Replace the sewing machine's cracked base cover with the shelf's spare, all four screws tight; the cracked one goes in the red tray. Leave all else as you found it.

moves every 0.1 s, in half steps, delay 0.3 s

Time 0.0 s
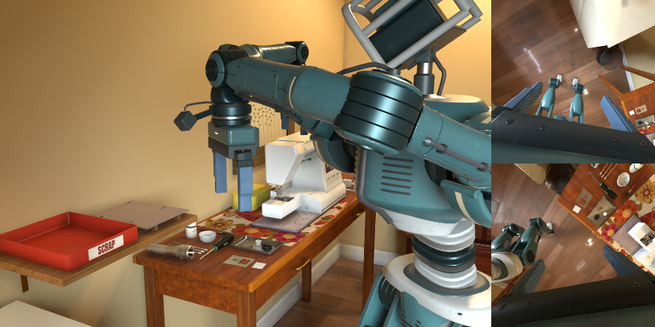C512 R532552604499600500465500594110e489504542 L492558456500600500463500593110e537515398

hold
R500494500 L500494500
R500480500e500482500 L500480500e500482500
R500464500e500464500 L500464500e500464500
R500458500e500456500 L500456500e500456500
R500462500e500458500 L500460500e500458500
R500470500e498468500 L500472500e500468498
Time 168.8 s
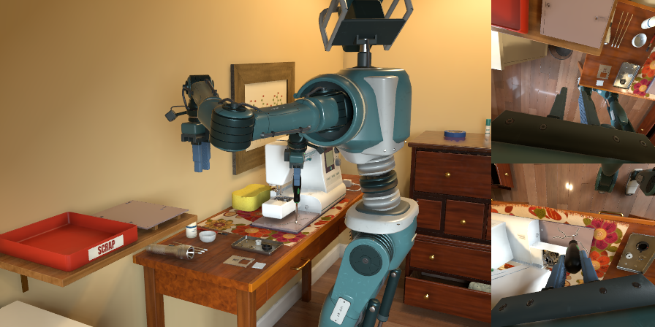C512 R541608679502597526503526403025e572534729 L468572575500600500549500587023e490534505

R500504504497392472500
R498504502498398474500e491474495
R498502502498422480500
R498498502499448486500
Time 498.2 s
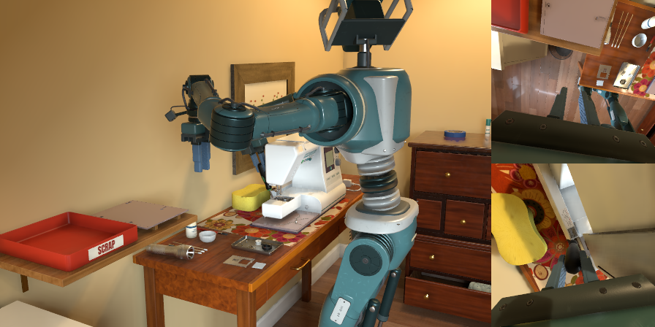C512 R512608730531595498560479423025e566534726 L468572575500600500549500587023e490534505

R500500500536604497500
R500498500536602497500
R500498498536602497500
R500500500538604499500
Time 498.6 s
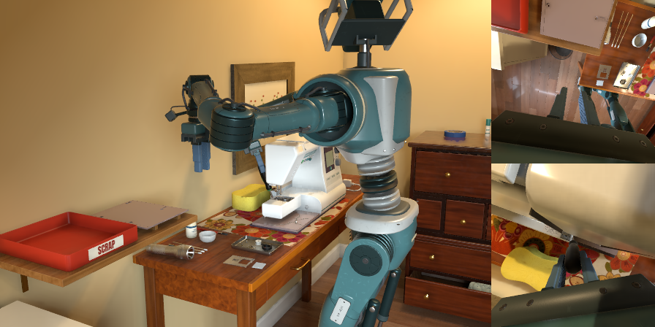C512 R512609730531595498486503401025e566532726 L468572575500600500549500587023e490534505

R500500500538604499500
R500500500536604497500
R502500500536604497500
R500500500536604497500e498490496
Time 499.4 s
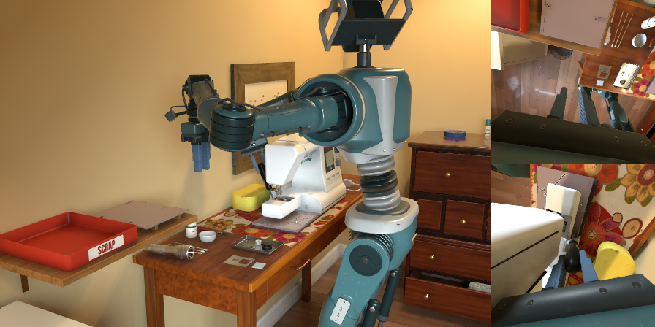C512 R512608730531595498408531522025e565530726 L468572575500600500549500587023e490533505

R500500502536604499500e496486496
R502500502534596499500
R502502500522560498500
R504506500
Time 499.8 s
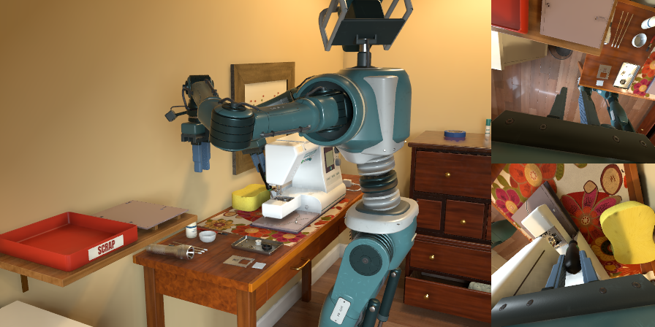C512 R512609730531595498454517587025e564528725 L468572575500600500549500587023e490534505

R502506502502502498500
hold
hold
hold
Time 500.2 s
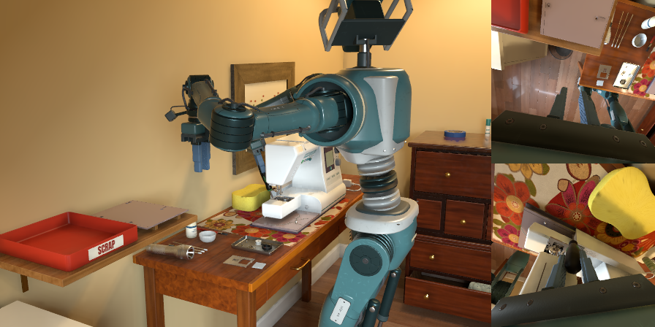C512 R512609730531595498479509597025e563527725 L468572575500600500549500587023e490534505

R502504500
R500506500498492500500
R500506500486456499500
R500504500472416501500
R502504502464398501500
R502504500464394501500
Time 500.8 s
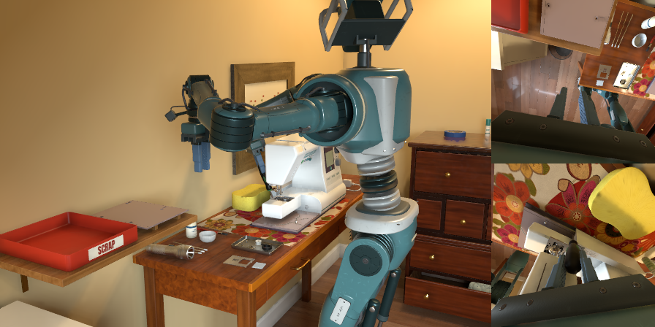C512 R512609730532595499473510596025e563528724 L468572575500600500549500587023e490534505

R502504500464394501500
R502504502462394501500
R502504502462394501500
R502504502462394501500
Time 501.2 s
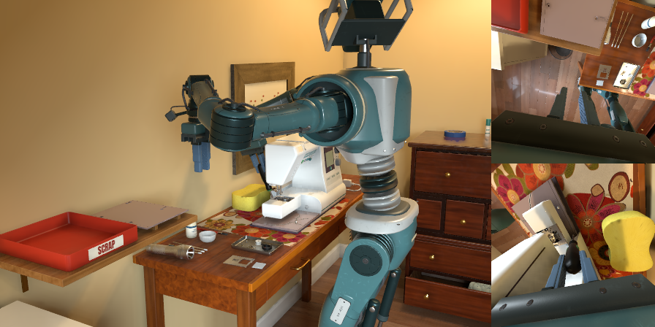C512 R512609730532595499422527556025e564529725 L468572575500600500549500587023e490534505

R502504502464396501500
R502504502464396501500e506504503
R502504502462394503500
R502504502462394501500
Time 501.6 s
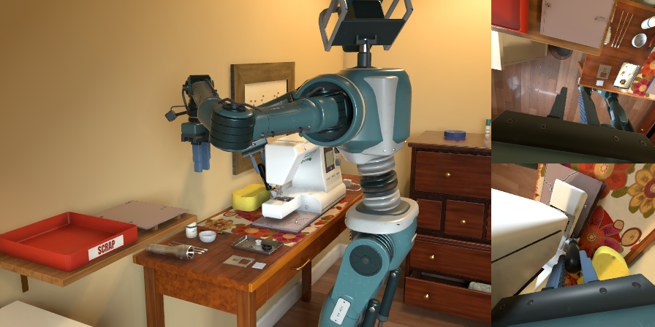C512 R512609730532595499411530467025e564532725 L468572575500600500549500587023e490534505

R500504502464394501500
R502504502464394501500
R502504502462394501500
R502504502462394501500e500500500
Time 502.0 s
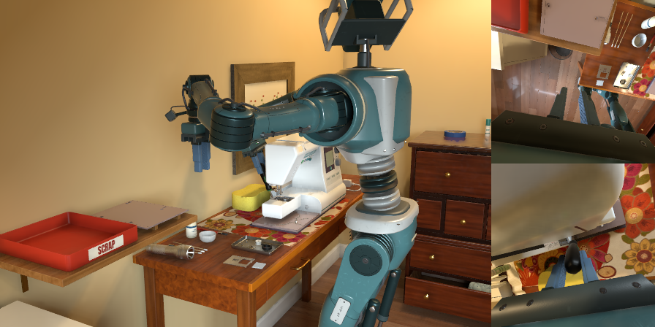C512 R512609730532595499462512408025e565533726 L468572575500600500549500587023e490534505

R500504500464394501500
R500504500464396501500
R500504500464396501500
R500504502464396503500
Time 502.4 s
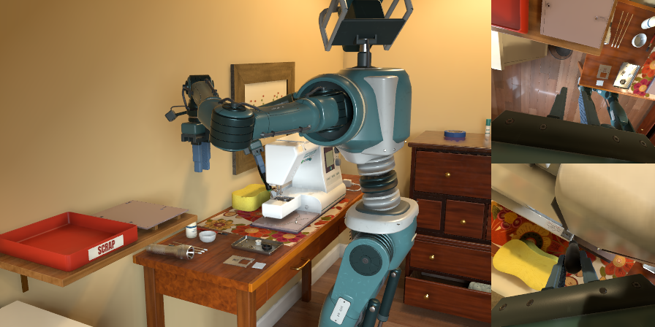C512 R512609730532595498539485409025e565533726 L468572575500600500549500587023e491533505

R500504500464396503500
R500504500464396501500
R500504500464396501500
R500504500464396501500
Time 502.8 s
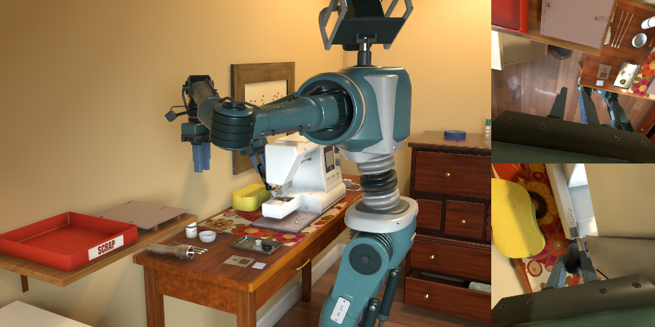C512 R512609730532595499590469469025e566535726 L468572575500600500549500587023e491533505

R500504502462396501500
R500504502462396501500
R500504500464396503500
R500504500466402503500
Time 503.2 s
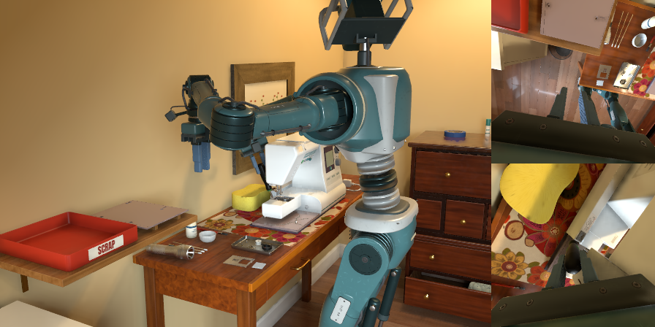C512 R512609730532595499583472549025e566536726 L468572575500600500549500587023e491533505

R500500500478438502500
R500496500496486500500
R500496500514540501500e502488502
R500496500528584499500
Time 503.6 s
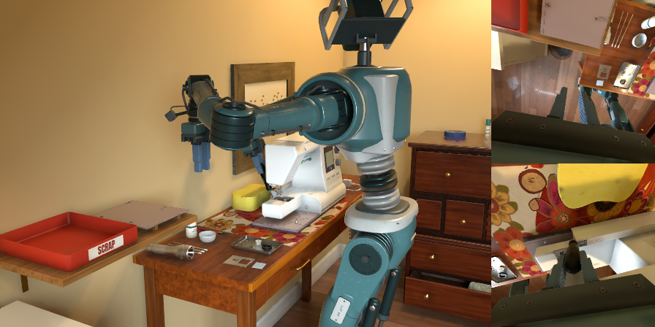C512 R512609730532595498528492596025e566537726 L468572575500600500549500587023e491533505

R500496502534602499500
R500498502536604499500
R500500500536604499500
R502500500536604499500
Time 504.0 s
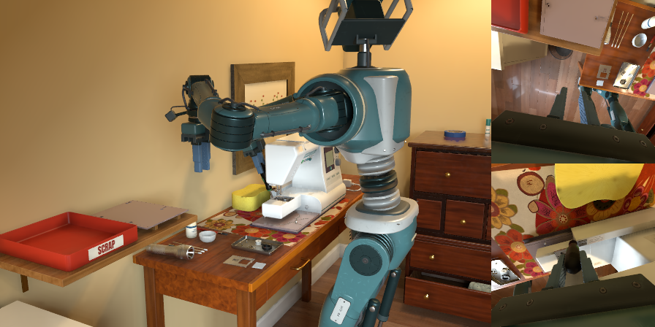C512 R512609730532595498553484583025e566535726 L468572575500600500549500587023e490534505

R502500500536604499500
R500498500534604499500e498494500
R500498500534604497500
R500498500536604497500
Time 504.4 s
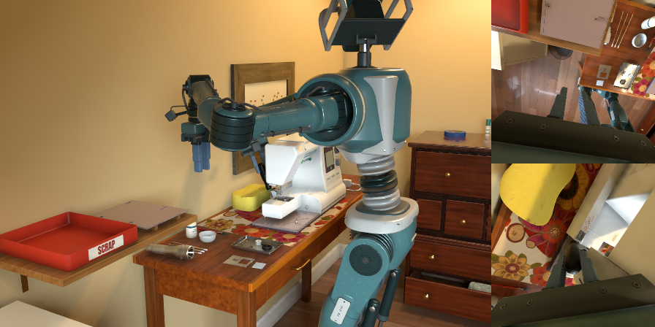C512 R512609730531595499595469505025e567535727 L468572575500600500549500587023e490533505

R500500500536604499500
R500500500536604499500e500488500
R502500500536604499500
R500498498536602497500
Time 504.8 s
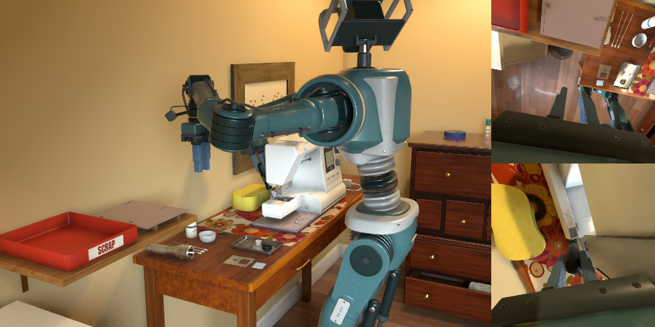C512 R512608730532595498567476430025e566534726 L468572575500600500549500587023e490534505

R500500500536604497500
R500500500536604499500
R500500500536604499500
R500500500536604497500
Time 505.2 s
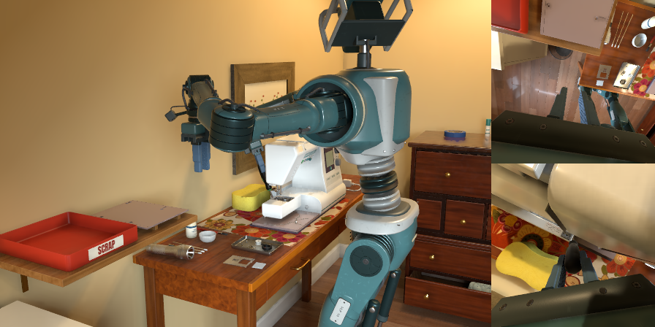C512 R512608730532595498496500400025e565532726 L468572575500600500549500587023e490534505

R500500500536604497500
R500498498536604497500e496488496
R502498500536602499500
R500500500538602499500
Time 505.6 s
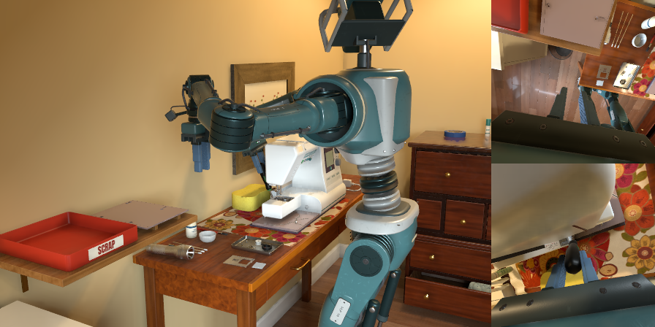C512 R512609730532595498427523435025e565532726 L468572575500600500549500587023e490534505

R500500500536604497500
R500500500536604497500
R500500502536604497500
R500500502536604499500e496488496
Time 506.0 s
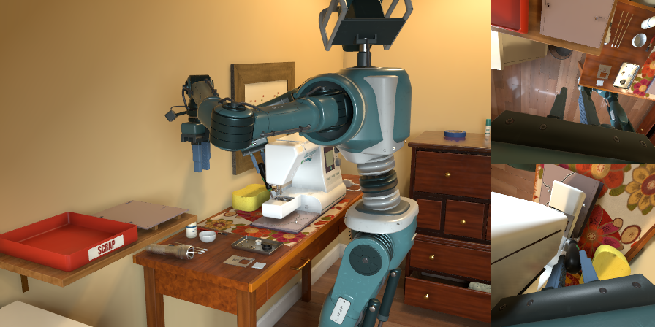C512 R512608730531595499405531502025e565530726 L468572575500600500549500587023e490533505

R500500502536604499500
R500498500534596497500
R502502500522560498500
R504506500508522499500
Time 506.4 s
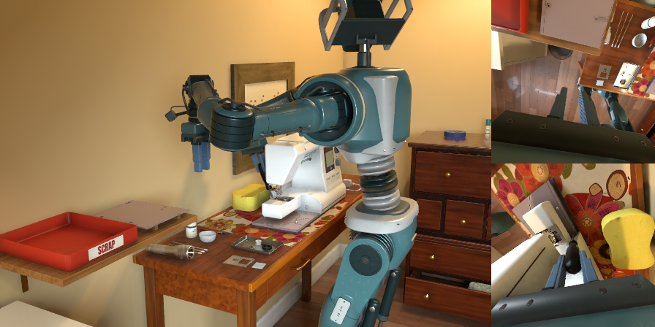C512 R512609730531595498445520581025e564528725 L468572575500600500549500587023e490534505

R504506502
hold
hold
R500506500
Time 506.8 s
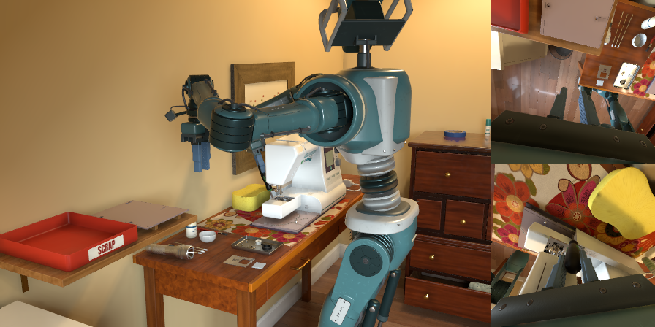C512 R512609730531595498479509597025e564527725 L468572575500600500549500587023e490534505

R500506500498492498500
R500506500486456499500
R502504500472416501500
R502504500464398501500
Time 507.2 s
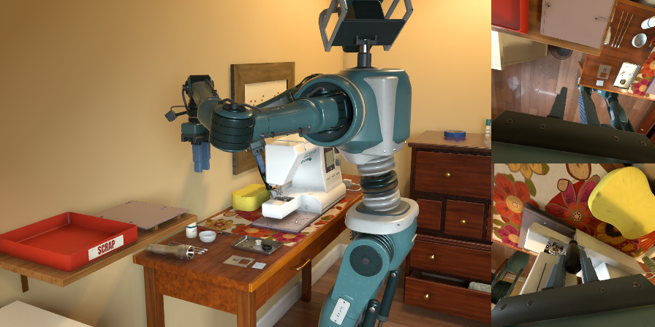C512 R512609730532595499477509597025e563528724 L468572575500600500549500587023e490534505

R502504500464396501500
R502504500464394501500
R502504502462394501500
R502504502462394501500
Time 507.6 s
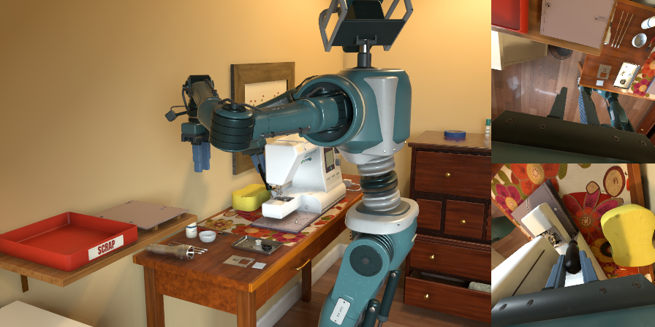C512 R512609730532595499422527557025e564530725 L468572575500600500549500587023e490534505

R502504502462394501500e506502501
R502504500462394501500
R502504502464396501500
R502504502464396501500
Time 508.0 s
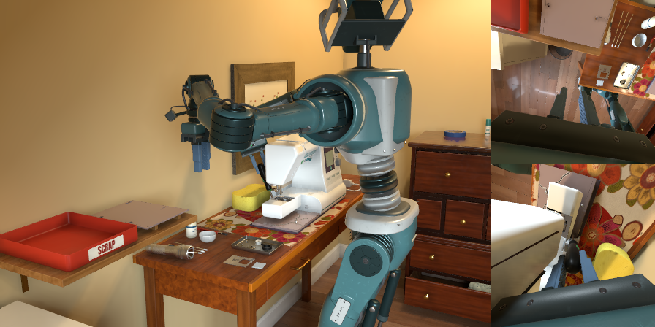C512 R512609730532595499408531477025e564531725 L468572575500600500549500587023e490534505

R502504502462394501500
R502504502462394501500
R502504502462396501500
R502504502464396501500
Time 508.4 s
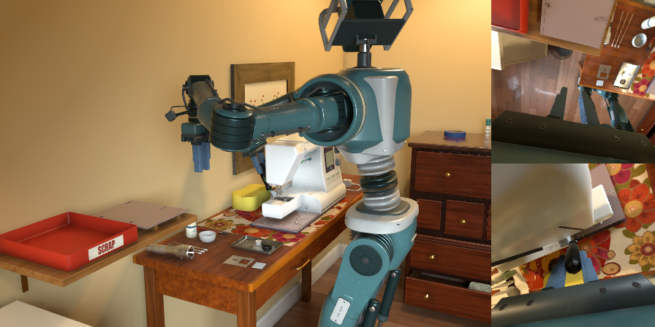C512 R512609730532595499453515413025e565532726 L468572575500600500549500587023e490534505

R502504500464394501500
R502504500464394501500e504502502
R500504502464396501500
R500504502464396501500
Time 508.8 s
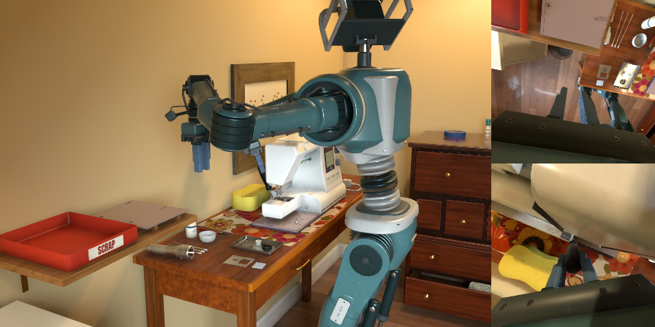C512 R512609730532595499529489405025e566534726 L468572575500600500549500587023e490534505

R500504502464394501500
R500504500464394501500
R500504500464396501500
R500504500464396501500e502502500
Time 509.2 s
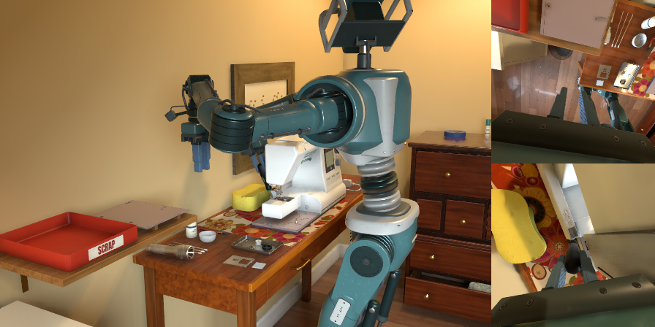C512 R512609730532595499586470459025e566535726 L468572575500600500549500587023e490534505

R500504502462396501500
R500504502462396501500
R500504500464396503500
R502504498464396503500
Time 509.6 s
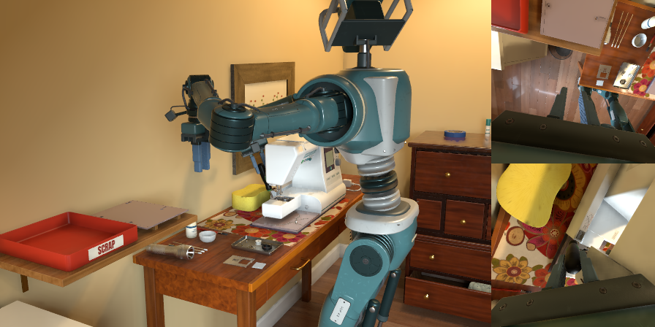C512 R512609730532595499587471540025e566535726 L468572575500600500549500587023e490533505

R500504500466402503500
R500500500478440502500
R500496500494486501500
R500496500514540501500e502490502
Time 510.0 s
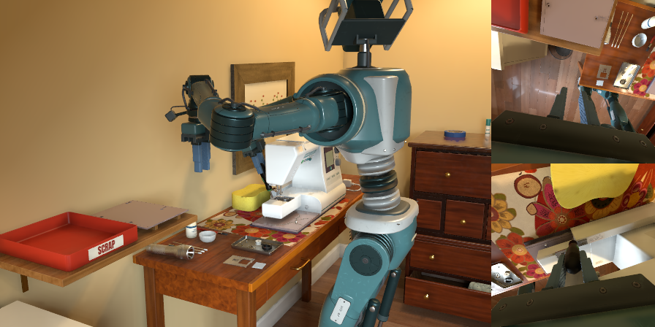C512 R512609730532595499533490594025e566537726 L468572575500600500549500587023e490534505

R500496500528584499500
R500496500534602499500
R500498502536604499500
R500500502536602497500
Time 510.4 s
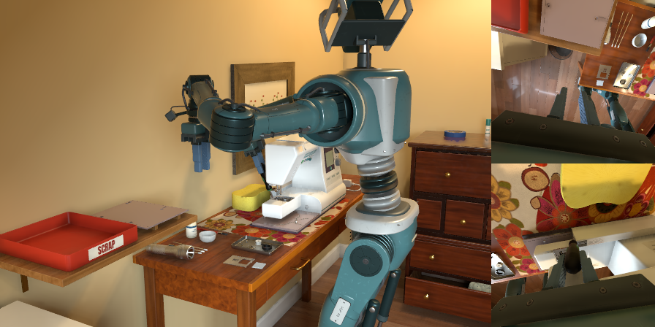C512 R512609730532595498553484583025e566536726 L468572575500600500549500587023e490534505

R500500500534602497500
R502500500536604499500e498492500
R502498500536604499500
R500498500536604499500
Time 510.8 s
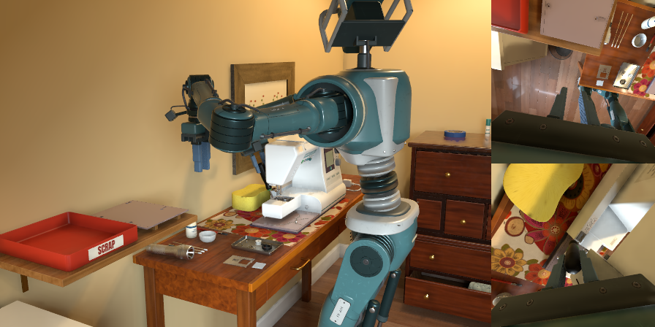C512 R512608730532595498592470526025e566535726 L468572575500600500549500587023e490534505

R500500500536604499500
R500500500536604499500
R502500500536604499500
R502500498536604499500e496490498 Le500500498
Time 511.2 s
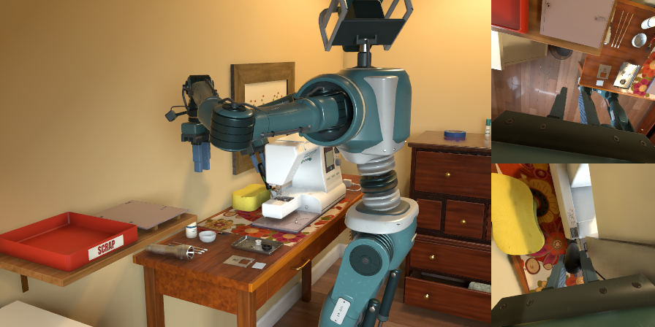C512 R512608730532595498574474438025e566534726 L468572575500600500549500587023e490534505

R500498500536604497500
R500498500536604497500
R500500500536604499500
R500500500536604499500
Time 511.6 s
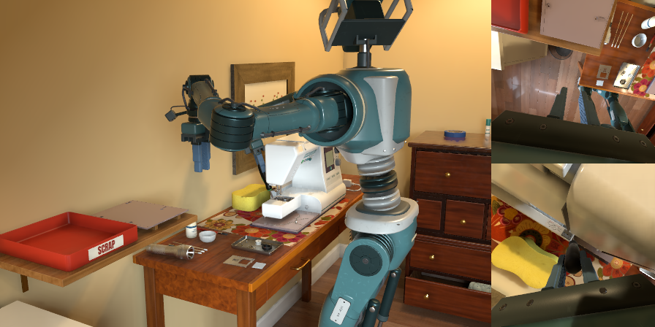C512 R512608730532595498506496400025e566532726 L468572575500600500549500587023e490534505

R500500500536604497500
R500500500536604497500e494490497 Le500502500
R500500500536604497500
R500498498538602497500
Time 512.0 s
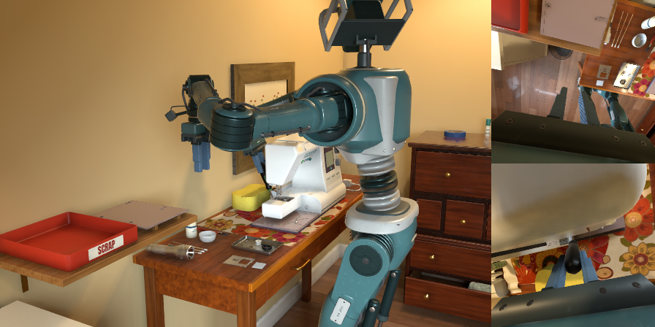C512 R512608730531595498434520428025e566532726 L468572575500600500549500587023e490534505

R500498500538602497500
R500500500536604499500
R500500502536604499500
R500500500536604497500
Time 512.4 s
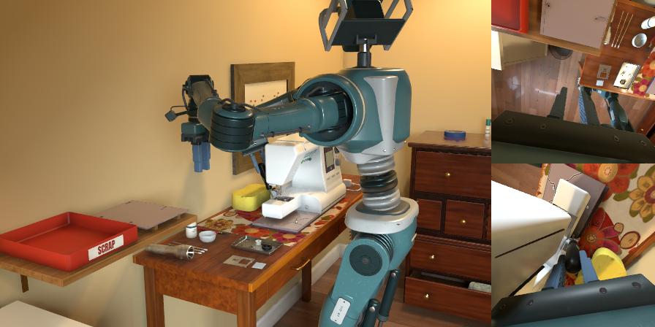C512 R512608730532595499405532501025e565530725 L468572575500600500549500587023e490534505

R500500500536604497500e493488495
R500500502536604499500
R500498502534596499500
R502502500522560498500
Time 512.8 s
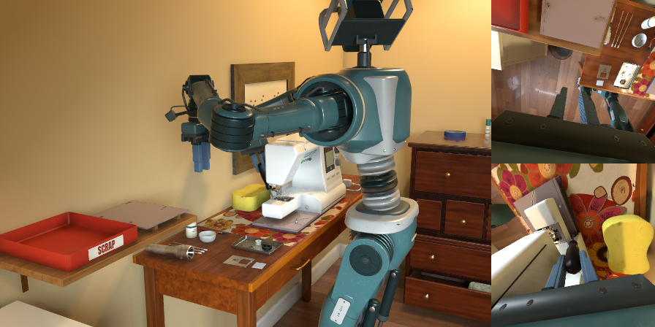C512 R512609730532595498438522575025e564529725 L468572575500600500549500587023e490534505

R504506500508522497500
hold
hold
R502506500
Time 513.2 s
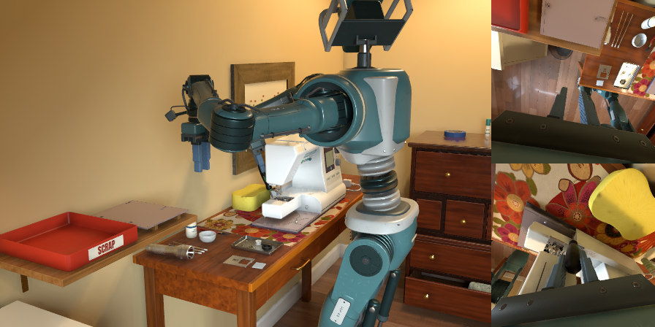C512 R512609730531595498479509597025e564528725 L468572575500600500549500587023e490534505

R500506500498492498500
R500504500486456499500
R502504500472416501500
R502504500464398501500
R502504500464396501500
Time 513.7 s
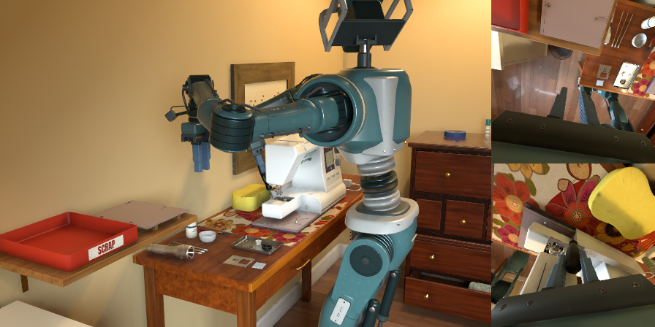C512 R512609730532595499473510596025e563528724 L468572575500600500549500587023e490534505

R502504500464396501500
R502504502462394501500
R502504502462394501500
R502504502464396501500e504502502
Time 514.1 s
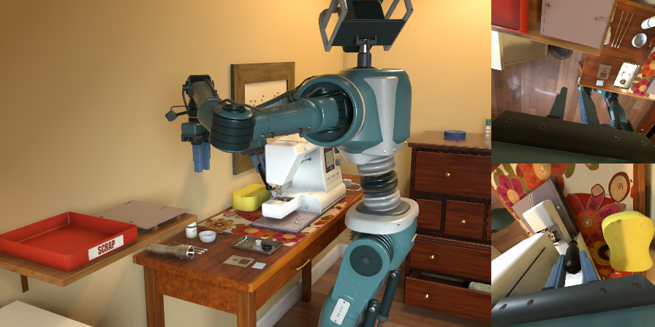C512 R512609730532595499422527556025e564530725 L468572575500600500549500587023e490534505

R502504500464396501500
R502504502462396501500
R502504502462396501500
R502504500464396501500
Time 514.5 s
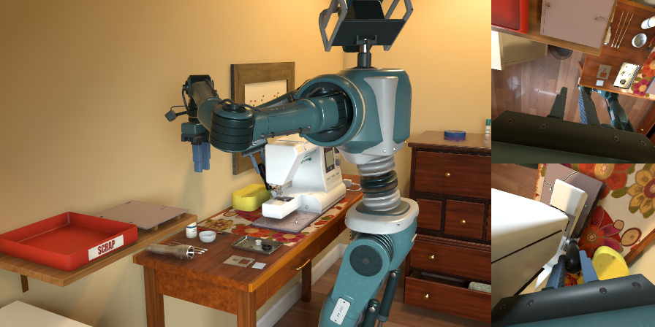C512 R512609730532595499408531477025e564531725 L468572575500600500549500587023e490534505

R502504500464394501500
R502504502462394501500
R502504502462396501500
R500504502464396501500
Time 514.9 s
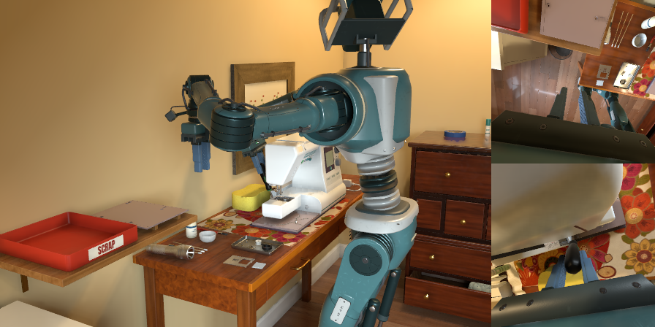C512 R512609730532595499453515413025e565532726 L468572575500600500549500587023e490534505

R500504500464396501500e502500500
R500504502464396501500
R500504500464396501500
R500504500464396501500
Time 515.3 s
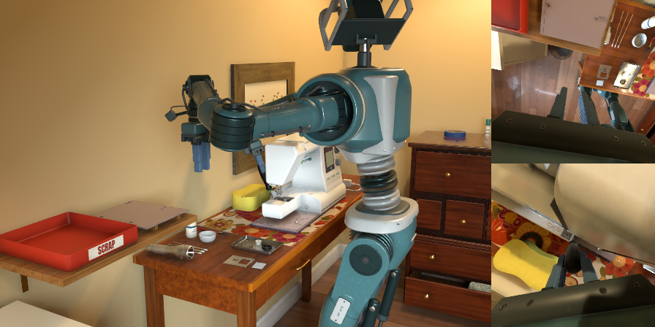C512 R512609730532595499530489405025e565534726 L468572575500600500549500587023e490534505

R500504500462394501500
R500504502462394501500
R502504500464396503500
R502504500464396503500
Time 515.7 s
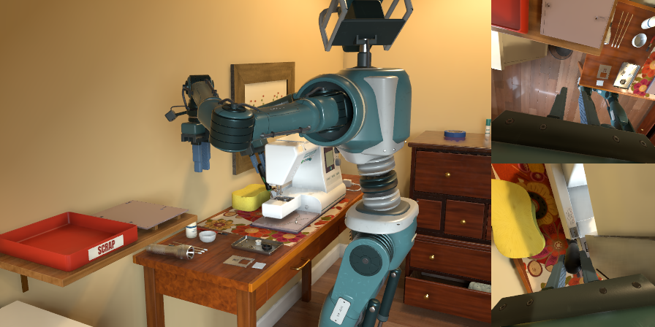C512 R512609730532595499586470459025e565534726 L468572575500600500549500587023e490534505

R500504500464396501500
R500504502464396501500
R500504500464396501500e500500500
R500504500466404501500
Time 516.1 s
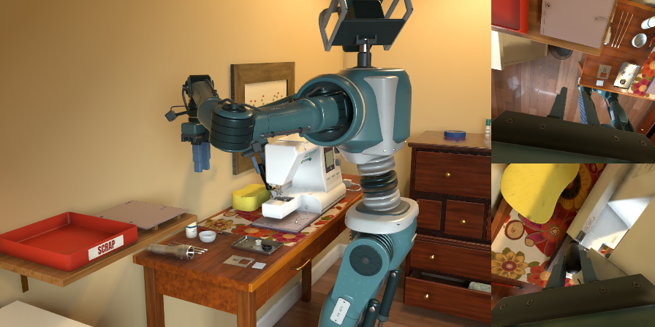C512 R512609730532595499583473549025e566536726 L468572575500600500549500587023e490534505

R500500500478440502500
R500496500494484501500
R500496500514540501500
R500496502528584499500
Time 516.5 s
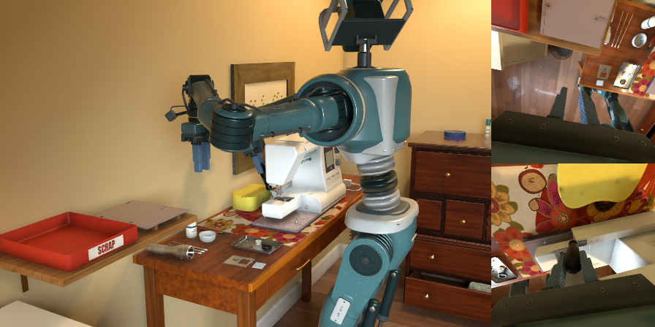C512 R512609730532595499528492596025e566536726 L468572575500600500549500587023e490534505

R500498502534600499500
R500498500534604499500
R500498500536604499500e500492500
R500500500536604499500
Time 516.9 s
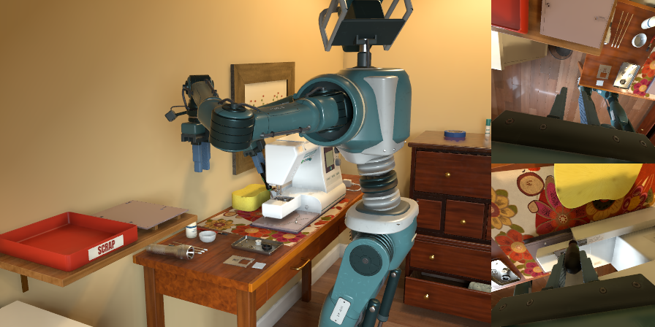C512 R512608730532595499561481577025e566536726 L468572575500600500549500587023e490534505

R502500500536604497500
R502500500534604497500
R500498500536604499500e500490500
R500498500536604499500
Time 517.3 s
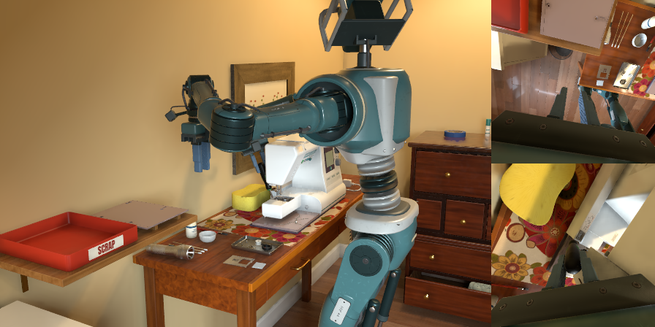C512 R512608730531595499595469505025e566535726 L468572575500600500549500587023e490534505

R500498500536604499500
R500500500536604499500
R502500500536604499500
R502500498536604499500
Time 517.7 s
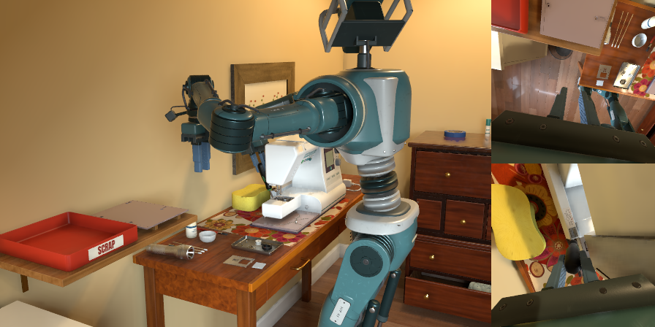C512 R512608730532595498567476430025e566533726 L468572575500600500549500587023e490535506

R500498500536604497500e496490498
R500498500534604497500
R500500500536604499500
R500502500536602499500
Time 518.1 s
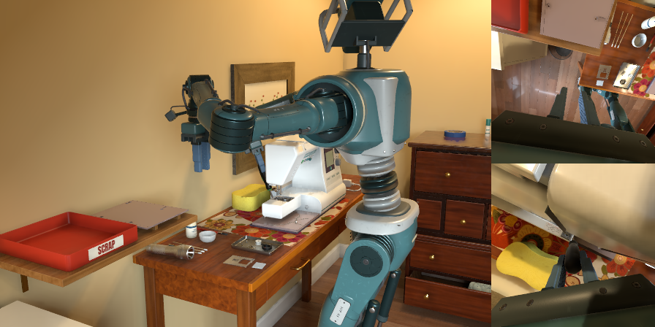C512 R513608730531595499496500400025e566532726 L468572575500600500549500587023e490534505

R500500500536602497500
R500500500536604497500e493488495
R500500500536604497500
R500498500538604497500
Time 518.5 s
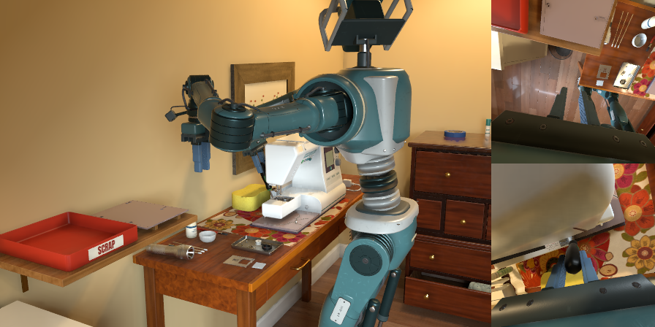C512 R512608730531595498434520427025e566531726 L468572575500600500549500587023e490534505

R500498500538604497500
R500500500536604499500
R500500502536604499500
R500500502536604497500
